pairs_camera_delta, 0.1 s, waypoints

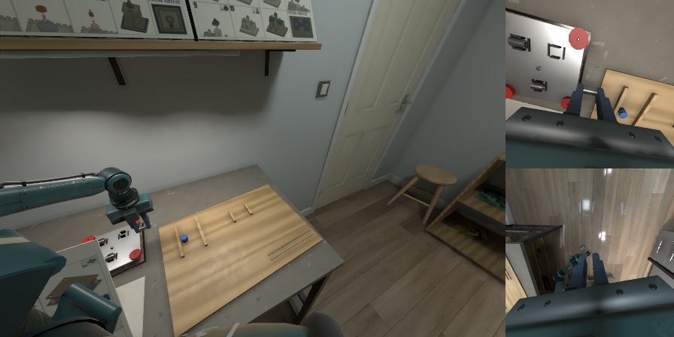R 526 247 174, 1 82 58, 65 43 -62, 12. L -383 202 586, 0 82 58, 86 -30 42, 24. Base. Camera 583, 0 -82 -58

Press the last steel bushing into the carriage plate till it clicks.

R: position x=+0 y=+0 z=+1 | L: position x=-68 y=+7 z=+5 rotation rx=+0.2 ry=+0.5 rz=+0.9 grip=-9 | base forward=+0 left=+0 turn_left=+0.0
